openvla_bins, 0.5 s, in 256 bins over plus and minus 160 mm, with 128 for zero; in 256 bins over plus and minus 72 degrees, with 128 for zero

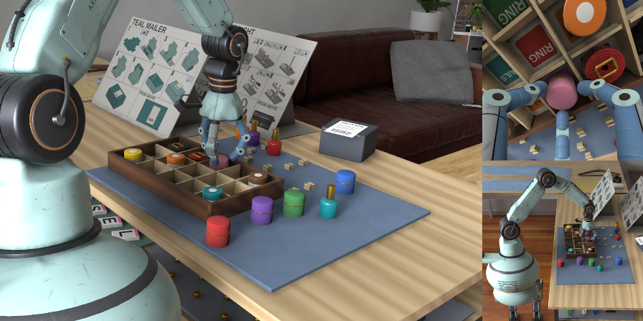R -48 -12 1285, -6 93 37, 30 -34 89, 44, tips 0 -30 146, 26 15 146, -26 15 146. Base. Camera 518, 6 -93 -36

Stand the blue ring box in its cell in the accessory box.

170 115 118 128 128 128 94 128 125 129 130 130 129 125 129 129 128 128 128
